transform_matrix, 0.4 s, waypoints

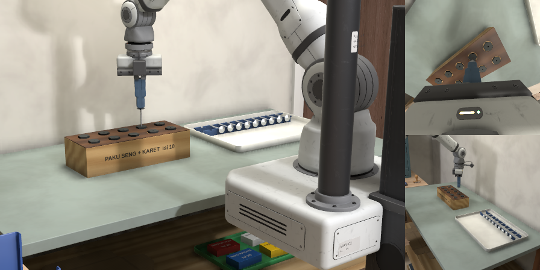R 642 94 140, 0 0 -100, -53 -85 0, 0. Base. Camera -812 948 506, 78 -56 -26, -58 -81 0
matrix: 0.849 -0.529 0.001 0.642 -0.529 -0.849 -0.002 0.094 0.002 0.001 -1.000 0.140; gripper: 0.000
base: 0.000 0.000 0.000

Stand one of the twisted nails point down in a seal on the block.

matrix: 0.748 -0.663 -0.038 0.643 -0.662 -0.749 0.032 0.087 -0.050 0.001 -0.999 0.162; gripper: 0.018
